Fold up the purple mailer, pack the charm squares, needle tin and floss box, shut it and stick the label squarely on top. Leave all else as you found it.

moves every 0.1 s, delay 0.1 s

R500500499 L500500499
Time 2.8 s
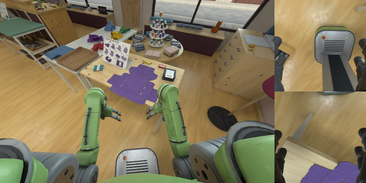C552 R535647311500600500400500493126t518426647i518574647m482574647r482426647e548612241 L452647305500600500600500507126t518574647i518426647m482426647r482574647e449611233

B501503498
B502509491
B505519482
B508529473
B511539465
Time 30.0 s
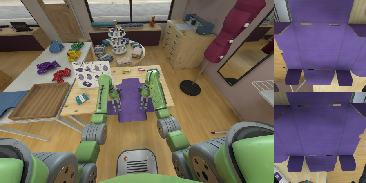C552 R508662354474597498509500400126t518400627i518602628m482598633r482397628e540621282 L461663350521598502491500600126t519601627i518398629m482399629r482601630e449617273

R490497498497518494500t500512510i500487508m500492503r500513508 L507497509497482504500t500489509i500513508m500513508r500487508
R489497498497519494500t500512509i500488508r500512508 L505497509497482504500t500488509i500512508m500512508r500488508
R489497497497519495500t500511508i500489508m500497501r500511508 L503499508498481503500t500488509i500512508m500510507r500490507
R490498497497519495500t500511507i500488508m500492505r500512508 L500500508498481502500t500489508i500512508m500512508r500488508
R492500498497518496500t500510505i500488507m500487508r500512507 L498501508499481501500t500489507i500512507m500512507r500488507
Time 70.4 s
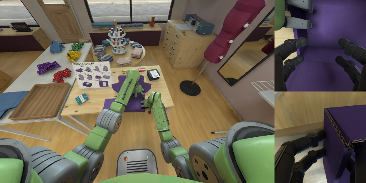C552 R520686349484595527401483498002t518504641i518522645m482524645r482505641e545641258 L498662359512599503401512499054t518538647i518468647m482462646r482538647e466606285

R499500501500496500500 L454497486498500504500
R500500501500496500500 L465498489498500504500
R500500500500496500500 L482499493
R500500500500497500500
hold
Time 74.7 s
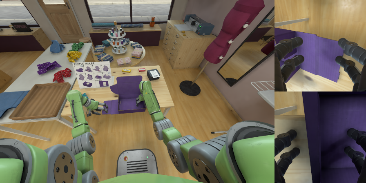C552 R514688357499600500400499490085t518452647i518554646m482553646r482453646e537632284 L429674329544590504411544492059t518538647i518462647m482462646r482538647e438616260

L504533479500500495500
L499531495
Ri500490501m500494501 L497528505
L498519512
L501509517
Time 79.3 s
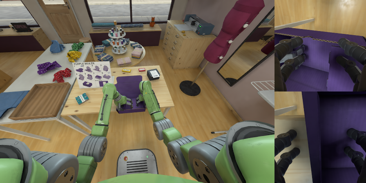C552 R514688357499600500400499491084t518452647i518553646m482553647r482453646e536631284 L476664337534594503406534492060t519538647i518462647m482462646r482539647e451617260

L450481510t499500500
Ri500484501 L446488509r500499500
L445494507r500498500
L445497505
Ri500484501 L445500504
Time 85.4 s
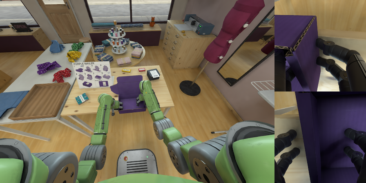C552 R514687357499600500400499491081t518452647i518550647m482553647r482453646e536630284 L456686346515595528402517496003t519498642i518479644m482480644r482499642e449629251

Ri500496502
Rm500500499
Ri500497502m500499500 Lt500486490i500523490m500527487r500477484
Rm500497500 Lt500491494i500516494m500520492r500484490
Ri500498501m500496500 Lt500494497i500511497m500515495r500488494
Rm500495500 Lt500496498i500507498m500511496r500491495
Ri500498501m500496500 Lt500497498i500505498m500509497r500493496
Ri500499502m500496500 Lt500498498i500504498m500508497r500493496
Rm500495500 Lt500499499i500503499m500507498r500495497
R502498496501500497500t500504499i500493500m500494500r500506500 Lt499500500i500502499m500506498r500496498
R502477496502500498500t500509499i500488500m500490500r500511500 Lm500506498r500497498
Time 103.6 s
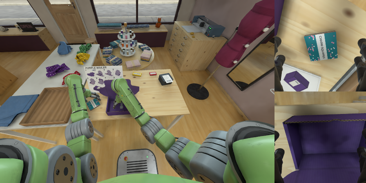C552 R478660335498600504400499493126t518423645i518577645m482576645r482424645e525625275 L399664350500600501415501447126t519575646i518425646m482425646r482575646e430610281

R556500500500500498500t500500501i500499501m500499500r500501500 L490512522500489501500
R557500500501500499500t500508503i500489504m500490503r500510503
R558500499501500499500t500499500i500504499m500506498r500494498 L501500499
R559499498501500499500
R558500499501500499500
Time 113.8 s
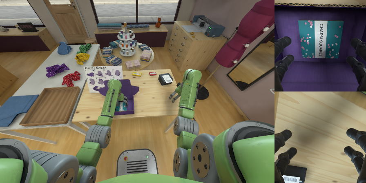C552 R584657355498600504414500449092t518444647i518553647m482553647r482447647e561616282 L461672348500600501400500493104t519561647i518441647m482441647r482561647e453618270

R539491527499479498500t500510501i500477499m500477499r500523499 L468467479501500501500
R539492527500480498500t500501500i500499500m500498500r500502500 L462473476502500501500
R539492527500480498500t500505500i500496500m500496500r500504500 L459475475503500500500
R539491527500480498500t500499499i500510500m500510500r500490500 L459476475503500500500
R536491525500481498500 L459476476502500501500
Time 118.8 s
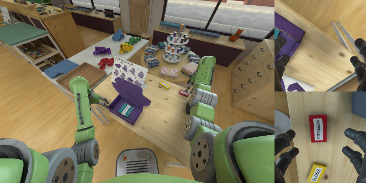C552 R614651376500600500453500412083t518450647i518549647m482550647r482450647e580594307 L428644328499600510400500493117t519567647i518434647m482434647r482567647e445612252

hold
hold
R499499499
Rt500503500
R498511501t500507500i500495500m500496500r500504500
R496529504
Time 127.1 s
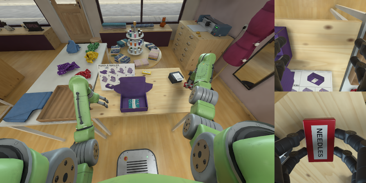C552 R612648378500600500454500411044t518469646i518530646m482530646r482470646e579591309 L428643328499600510400500493117t519567647i518434647m482434647r482567647e445611252

R451499466500512500500
R451497467500512500500
R450499468499512500500
R452500468498512501500
R453501469498512501500
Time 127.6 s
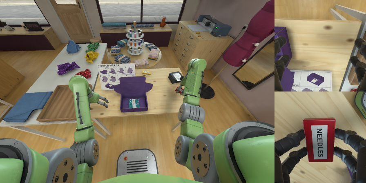C552 R589647363501600501436502423044t518469646i518530646m482530646r482470646e566605293 L428643328499600510400500493117t519567647i518434647m482434647r482567647e446611253

R453500469499512501500
R452500468499512501500
R451499468499512501500
R451501470499512501500
R450502475499513501500
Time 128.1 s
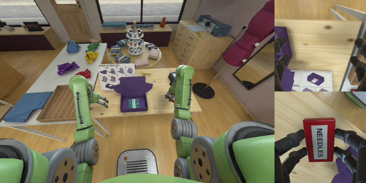C552 R564647347501600501421501438044t518469646i518530646m482530646r482470646e554611276 L428643328499600510400500493117t519567647i518434647m482434647r482567647e445611253

R448505483498513501500
R446508492498513501500
R445511501499513501500
R446512508500512501500
R447513512500512501500
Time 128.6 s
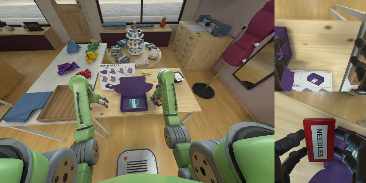C552 R538651342501600500409501458044t518469646i518530646m482530646r482470646e546616270 L428643328499600510400500493117t519567647i518434647m482434647r482567647e445611253

R447513513500512501500
R448513513500512501500
R447513513501512501500
R448513514501512501500
R449513514501512501500
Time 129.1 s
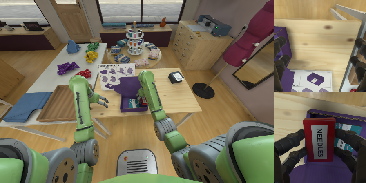C552 R511659349501600500402501479044t518469646i518530646m482530646r482470646e536622280 L428643328499600510400500493117t519567647i518434647m482434647r482567647e446611253

R454517513501511501500
R461522512501509501500
R477528509501505501500
R491532505
R500533503
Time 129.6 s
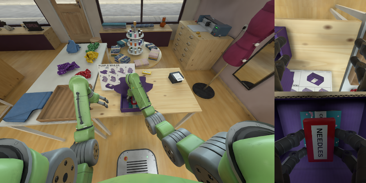C552 R492671355501600499400501493044t518469646i518530646m482530646r482470646e526625289 L429643328499600510400500493117t519567647i518434647m482434647r482567647e446611252

R501530503
R501523502
R501515500
R501507499
R501502499
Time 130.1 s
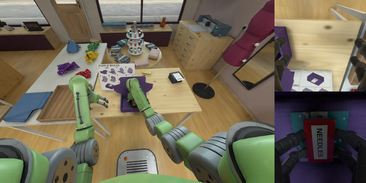C552 R492683357500600499400500493044t518469646i518530646m482530646r482470646e526628288 L428643328499600510400500493117t519567647i518434647m482434647r482567647e446611252

hold
hold
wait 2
R502499500
hold
R502499500
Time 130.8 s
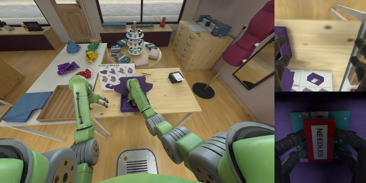C552 R492683357500600500400500493044t518469646i518530646m482530646r482470646e526628288 L428643328499600510400500493117t519567647i518434647m482434647r482567647e446611252

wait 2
Rt500511497i500484496m500484496r500516496
Rt500504499i500494499m500495499r500505499
Rt500499500i500501500m500501500r500499500
Rt500499500i500501500m500501500r500499500
Rt500498500i500502500m500502500r500498500
Rt500498500i500502500m500502500r500498500
Rt500494500i500506500m500506500r500494500
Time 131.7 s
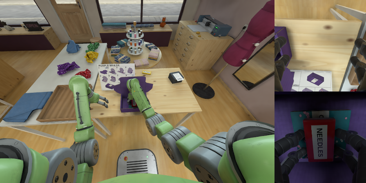C552 R492683357500600500400500493049t518467646i518532646m482533646r482467647e526628288 L428643328499600510400500493117t519567647i518434647m482434647r482567647e446611252

Rt500490500i500511500m500511500r500489500
Rt500485500i500516500m500515500r500485500
Rm500513500r500488500
Rm500508500
hold
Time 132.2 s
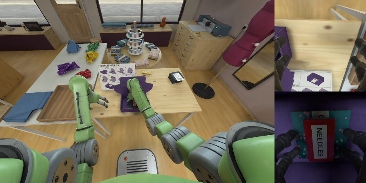C552 R492683357500600500400500493080t518451646i518548647m482548647r482452647e526628288 L428643328499600510400500493117t519567647i518434647m482434647r482567647e446611252

hold
Ri500501500
hold
R501493498500501500500
R500484497
R500468494
R501454491
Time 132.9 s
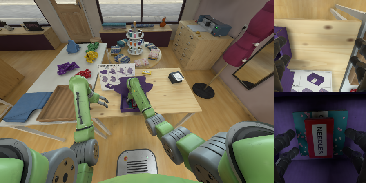C552 R492679356500600500400500494083t518450646i518550647m482550647r482451647e526628288 L428643328499600510400500493117t519567647i518434647m482434647r482567647e446611252

R505448484500499500500
R509451478500498500500
R514462476500497500500
R518472477499496500500
R523478480498496499500
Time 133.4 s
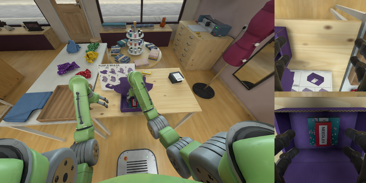C552 R496657347499600502400499491083t518450646i518550647m482550647r482451647e528624284 L428643328500600510400500493117t519567647i518434647m482434647r482567647e446611252

R534484489499496499500
R547490498499495499500
R554496506499494499500
R555499510499495499500
R555500512499495499500
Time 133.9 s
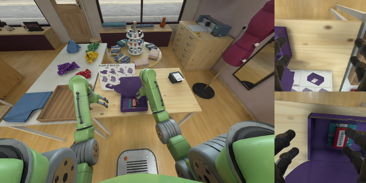C552 R517651346500600501402500482083t518450646i518550647m482550647r482451647e537616277 L428643328500600510400500493117t519567647i518434647m482434647r482567647e446611253

R555499512500495500500
R555499511500495499500
R555500511500495499500
R554500511500495499500
R554499512501495499500
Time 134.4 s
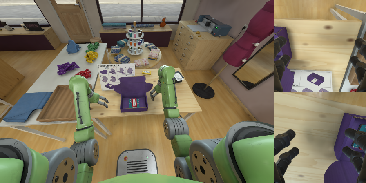C552 R545651352499600500404499474083t518450646i518550647m482550647r482451647e546614279 L428643328500600510400500493117t519567647i518434647m482434647r482567647e446611253

R554499512501495499500
R554499511501496499500
R553499511500496499500
R554499511500495499500
R554499512501495499500
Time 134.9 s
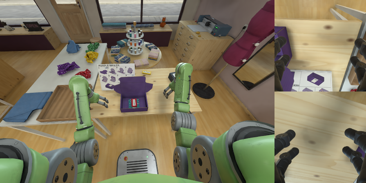C552 R573651358500600499406499465083t518450646i518550647m482550647r482451647e556612286 L428643328499600510400500493117t519567647i518434647m482434647r482567647e445611253

R554499512501495499500
R554498512501495499500
R553498511501495499500
R553499511501496499500
R553499511501496499500
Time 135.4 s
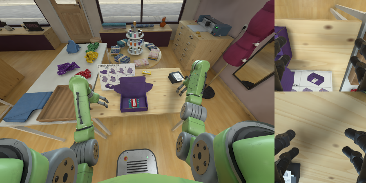C552 R600651365500600499410499457083t518450646i518550647m482550647r482451647e569606295 L428643328499600510400500493117t519567647i518434647m482434647r482567647e445611252

R553498512501495499500
R550498511501495499500
R532498507
hold
hold
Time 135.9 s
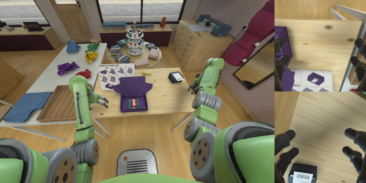C552 R623651369499600499413499451083t518450646i518550647m482550647r482451647e583596303 L428643328499600510400500493117t519567647i518434647m482434647r482567647e445611252

hold
hold
hold
hold
R498499500
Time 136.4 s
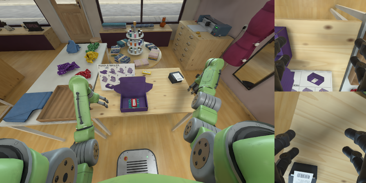C552 R623651370500600500413500451083t518450646i518550647m482550647r482451647e583597304 L428643328499600510400500493117t519567647i518434647m482434647r482567647e445611252

hold
hold
hold
B500498503
B502494510
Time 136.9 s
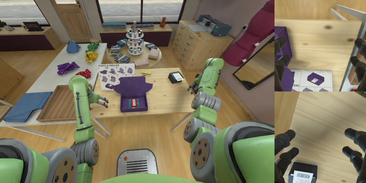C552 R622651370500600500413500451083t518450646i518550647m482550647r482451647e583597304 L428643328499600510400500493117t519567647i518434647m482434647r482567647e445611252

B505487521
B507479532
B510472543
B512466553
B515461562
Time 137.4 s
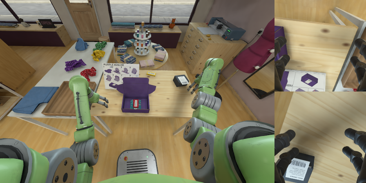C552 R622651370500600500413500451083t518450646i518550647m482550647r482451647e584597302 L429643328500600510400500493117t519567647i518434647m482434647r482567647e445611253

B517457570
B519453575
B519450580
B520449583
B521448584
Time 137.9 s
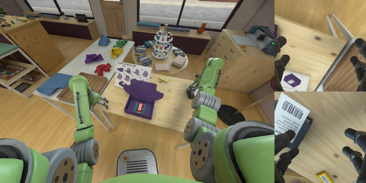C552 R622651370500600500413500451083t518450646i518550647m482550647r482451647e583596300 L428643328499600510400500493117t519567647i518434647m482434647r482567647e444611253

B521448583
B520450580
B519453577
B518455572
B515460565
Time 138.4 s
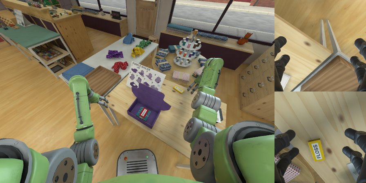C552 R622651370500600500413500451083t518450646i518550647m482550647r482451647e582596301 L428643328499600510400500493117t519567647i518434647m482434647r482567647e443611253

B513465557
B511471547
B508477536
B505483525
B503491514
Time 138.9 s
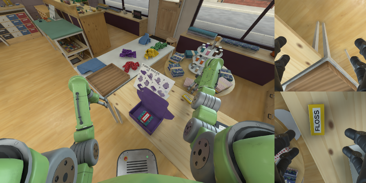C553 R621651370500600500413500451083t518450646i518550647m482550647r482451647e582597302 L428643327499600510400500493117t519567647i518434647m482434647r482567647e444611252

hold
hold
hold
hold
hold
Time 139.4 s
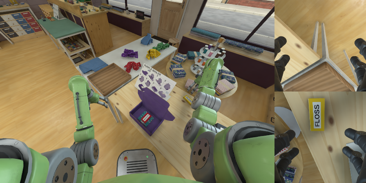C552 R622651370500600500413500451083t518450646i518550647m482550647r482451647e583597304 L428643328499600510400500493117t519567647i518434647m482434647r482567647e446611252

hold
hold
hold
hold
hold
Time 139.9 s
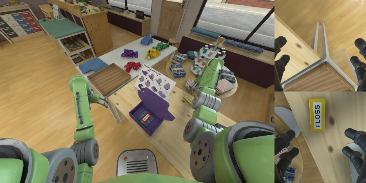C552 R622651370500600500413500451083t518450646i518550647m482550647r482451647e583597303 L428643328499600510400500493117t519567647i518434647m482434647r482567647e445611252

R499504499e500504501 L499505499e500505501
R499512499e500513501 L500513499e500513501
R499521499e500521501 L500521499e500521501
R499525499e500524501 L499526499e500526501
R499527499e500525501 L499527499e500527501
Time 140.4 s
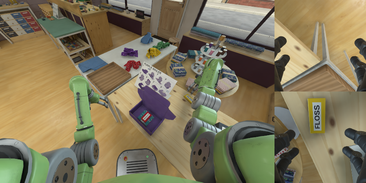C552 R622651370500600500413500451083t518450646i518550647m482550647r482451647e583596304 L428643328499600510400500493117t519567647i518434647m482434647r482567647e445610252

R499524499e500524501 L499524499e500525501
R499518498e500521501 L499519499e500520502
R500508498e500513501 L499510499e500512502
hold
hold
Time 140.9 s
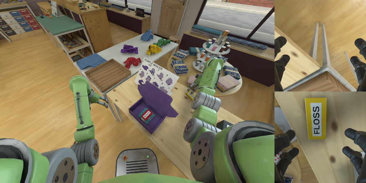C552 R622651370500600500413500451083t518450646i518550647m482550647r482451647e583597303 L428643328499600510400500493117t519567647i518434647m482434647r482567647e445611252

hold
hold
R505517495500501500500t500502500i500499500m500499500r500501500
R511534491t500505500i500495500m500495500r500505500
R511543491500501500500
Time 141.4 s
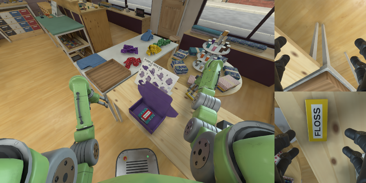C552 R624656369500600500412500452082t518451646i518550647m482550647r482451647e584598303 L428643328499600510400500493117t519567647i518434647m482434647r482567647e445611253

R507540494i500495500m500495500r500505500
R502531497t500502500i500495500m500495500r500505500
R499520498i500495500m500495500r500505500
R499509499t500503500i500495500m500495500r500505500
Rt500505500i500495500m500495500r500505500
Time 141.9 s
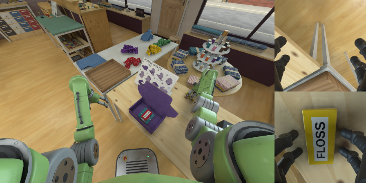C552 R626672367500600499412500452070t518456646i518542647m482542647r482459647e585604302 L428643328499600510400500493117t519567647i518434647m482434647r482567647e445611252

Rt500505500i500495500m500495500r500505500
Rt500505500i500495500m500495500r500505500
Rt500505500i500495500m500495500r500505500
Rt500505500i500495500m500495500r500505500
Rt500505500i500495500m500495500r500505500
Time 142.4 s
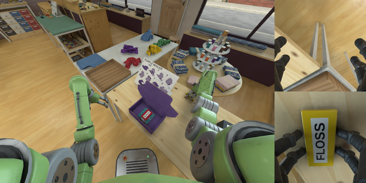C552 R626672367500600500412500452055t518464646i518535647m482535647r482466647e585604302 L428643328499600510400500493117t519567647i518434647m482434647r482567647e445611253

Rt500505500i500495500m500495500r500505500
Rt500505500i500499500m500495500r500501500
R499499499t500502500i500496499m500496499r500504499
Rt500507498i500488497m500488497r500512497
R499497499t500512497i500480495m500480495r500520495
R499493499t500514496i500479494m500479494r500522494
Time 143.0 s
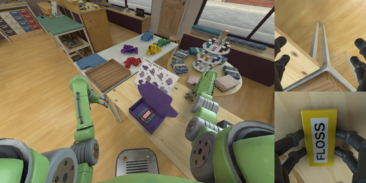C552 R626672367500600500412500452047t518468646i518531646m482532646r482468646e585604302 L428643328499600510400500493117t519567647i518434647m482434647r482567647e445611253

R499486499t500513497m500480495 L499500498
R499479499i500480495
R499468499
R499459498
R499454499
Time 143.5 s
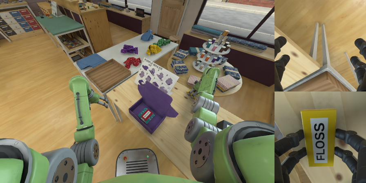C552 R626664367500600500412500452045t518469646i518530646m482531646r482469646e585603302 L428643328499600510400500493117t519567647i518434647m482434647r482567647e445611252

R499456499
R499471499
hold
hold
hold
